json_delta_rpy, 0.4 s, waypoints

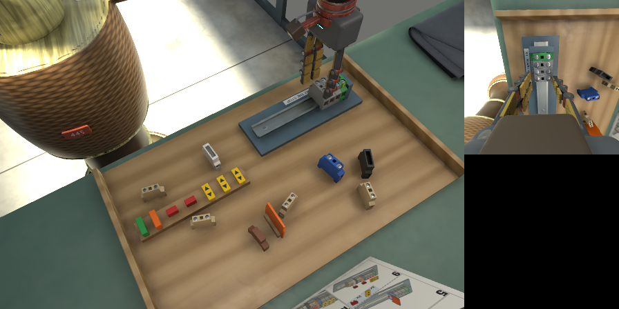R 330 548 99, 4 1 -100, 98 20 4, 48. Camera 738 235 644, -48 12 -87, 33 94 -5

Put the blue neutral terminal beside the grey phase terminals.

{"arm": {"position": {"x": 8.5, "y": -1.9, "z": 26.5}, "rotation": {"roll": 0.0, "pitch": 0.1, "yaw": -0.2}}}
